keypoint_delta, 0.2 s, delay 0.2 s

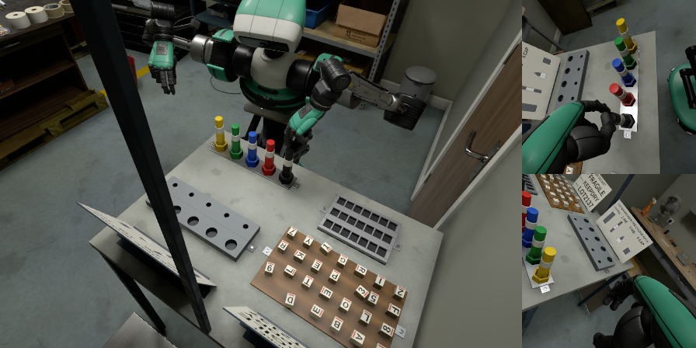R -280 576 904, 0 100 0, -1 0 -100, 42, tips 15 18 125, 23 75 126, 6 75 125, -10 41 66, -21 39 59. L 156 593 665, 34 94 3, 94 -34 8, 0, tips 33 -78 94, 29 -110 122, 5 -40 64, -10 -38 59, -22 -38 54. Base. Camera 1639, 2 75 67, 100 -3 0

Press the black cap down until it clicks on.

R500501500t500500500m500500500r500500500l500500500 L507524493511495500512497500t500500500i500500500m500500500r500500500l501500500 B500500500
